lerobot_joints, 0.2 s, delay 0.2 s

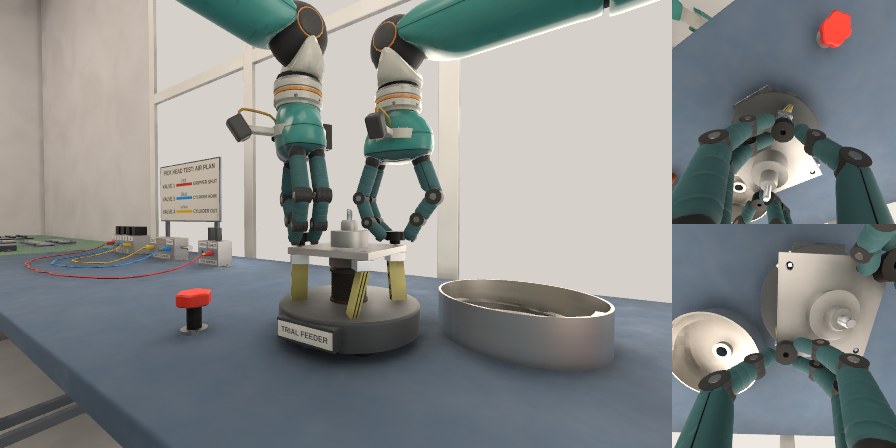R joints 129 38 -86 65 108 -91 -13, 586 -30 130, 0 0 -100, 38 93 0, 18, tips 0 -18 145, 12 19 146, -12 16 146. L joints 145 49 -114 84 -54 74 82, 549 91 128, 1 -1 -100, 86 51 0, 21, tips 0 19 145, 12 -18 146, -12 -19 146. Torso joints 396. Base. Camera 187 9 143, 99 10 -2, 10 -99 0
{"right_j1.pos": 128.8, "right_j2.pos": 37.8, "right_j3.pos": -85.9, "right_j4.pos": 65.3, "right_j5.pos": 108.3, "right_j6.pos": -91.3, "right_j7.pos": -13.2, "right_grip.pos": 14, "right_thumb_x.pos": 0.0, "right_thumb_y.pos": -17.6, "right_thumb_z.pos": 145.3, "right_index_x.pos": 11.5, "right_index_y.pos": 18.6, "right_index_z.pos": 146.4, "right_middle_x.pos": -11.5, "right_middle_y.pos": 16.2, "right_middle_z.pos": 146.3, "left_j1.pos": 145.4, "left_j2.pos": 49.2, "left_j3.pos": -114.4, "left_j4.pos": 84.4, "left_j5.pos": -53.5, "left_j6.pos": 73.8, "left_j7.pos": 81.8, "left_grip.pos": 16, "left_thumb_x.pos": 0.0, "left_thumb_y.pos": 19.5, "left_thumb_z.pos": 145.2, "left_index_x.pos": 11.5, "left_index_y.pos": -17.9, "left_index_z.pos": 146.0, "left_middle_x.pos": -11.5, "left_middle_y.pos": -18.8, "left_middle_z.pos": 146.0, "t1.pos": 396.3, "forward.pos": 0.0, "left.pos": 0.0, "turn_left.pos": 0.0}

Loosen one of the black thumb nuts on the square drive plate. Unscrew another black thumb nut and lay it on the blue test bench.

{"right_j1.pos": 127.4, "right_j2.pos": 37.5, "right_j3.pos": -83.2, "right_j4.pos": 64.8, "right_j5.pos": 106.2, "right_j6.pos": -92.9, "right_j7.pos": -61.1, "right_grip.pos": 1, "right_thumb_x.pos": 0.0, "right_thumb_y.pos": -9.3, "right_thumb_z.pos": 142.5, "right_index_x.pos": 11.5, "right_index_y.pos": 10.0, "right_index_z.pos": 144.2, "right_middle_x.pos": -11.5, "right_middle_y.pos": 11.0, "right_middle_z.pos": 143.8, "left_j1.pos": 141.0, "left_j2.pos": 50.3, "left_j3.pos": -106.7, "left_j4.pos": 83.9, "left_j5.pos": -58.5, "left_j6.pos": 78.5, "left_j7.pos": 36.7, "left_grip.pos": 19, "left_thumb_x.pos": 0.0, "left_thumb_y.pos": 20.9, "left_thumb_z.pos": 145.0, "left_index_x.pos": 11.5, "left_index_y.pos": -19.7, "left_index_z.pos": 145.9, "left_middle_x.pos": -11.5, "left_middle_y.pos": -19.8, "left_middle_z.pos": 146.0, "t1.pos": 396.4, "forward.pos": 0.1, "left.pos": 0.0, "turn_left.pos": 0.0}
